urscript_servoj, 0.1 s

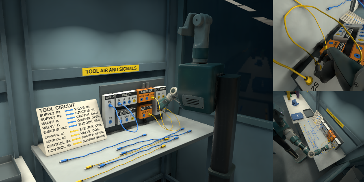R joints 18 63 -21 69 91 -42 -118, 570 -539 114, 61 -46 -65, 29 89 -35, 2, tips 19 34 107, 18 58 109, 6 45 62, -10 44 55, -22 42 51. Torso joints 852. Base. Camera -340 1050 661, 58 -79 -21, -81 -59 1
servoj([0.3086, 1.0995, -0.3686, 1.1964, 1.5933, -0.7334, -2.0677])
rq_move(250)
set_thumb([0.019, 0.034, 0.107])
set_index([0.018, 0.058, 0.109])
set_middle([0.006, 0.045, 0.062])
set_ring([-0.010, 0.044, 0.055])
set_little([-0.022, 0.042, 0.051])
set_torso([0.852])
set_base([0.000, 0.000, 0.0000])

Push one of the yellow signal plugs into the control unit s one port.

servoj([0.3397, 1.0709, -0.3671, 1.1551, 1.5912, -0.7303, -2.1116])
rq_move(253)
set_thumb([0.020, 0.050, 0.097])
set_index([0.021, 0.043, 0.100])
set_middle([0.006, 0.045, 0.063])
set_ring([-0.010, 0.043, 0.056])
set_little([-0.021, 0.041, 0.051])
set_base([0.000, 0.000, -0.0006])
